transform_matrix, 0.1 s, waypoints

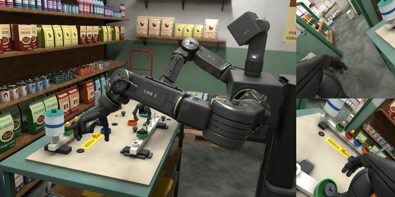R 505 -67 153, 0 0 -100, 99 -11 0, 42, tips 12 12 104, 20 66 105, 5 67 105, -9 34 55, -18 33 49. L 529 409 265, 0 0 -100, -98 -21 0, 69, tips 13 2 105, 20 -80 105, 5 -80 105, -8 -33 55, -18 -33 50. Base. Camera 207 1061 598, 23 -93 -28, -97 -25 5
right matrix: 0.114 0.993 0.000 0.505 0.993 -0.114 -0.002 -0.067 -0.002 0.000 -1.000 0.153; gripper: 0.042; thumb: 0.012 0.012 0.104; index: 0.020 0.066 0.105; middle: 0.005 0.067 0.105; ring: -0.009 0.034 0.055; little: -0.018 0.033 0.049
left matrix: 0.206 -0.979 0.003 0.529 -0.979 -0.206 -0.004 0.409 0.004 -0.002 -1.000 0.265; gripper: 0.069; thumb: 0.013 0.002 0.105; index: 0.020 -0.080 0.105; middle: 0.005 -0.080 0.105; ring: -0.008 -0.033 0.055; little: -0.018 -0.033 0.050
base: 0.000 0.000 0.000

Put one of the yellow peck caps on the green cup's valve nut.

right matrix: -0.033 0.999 -0.002 0.505 0.999 0.033 -0.002 -0.068 -0.002 -0.002 -1.000 0.157; gripper: 0.044; index: 0.020 0.067 0.105; middle: 0.006 0.067 0.105; ring: -0.009 0.034 0.054; little: -0.018 0.032 0.050
left matrix: 0.206 -0.978 0.003 0.528 -0.978 -0.206 -0.002 0.410 0.003 -0.002 -1.000 0.265; thumb: 0.013 0.001 0.105; ring: -0.008 -0.034 0.055
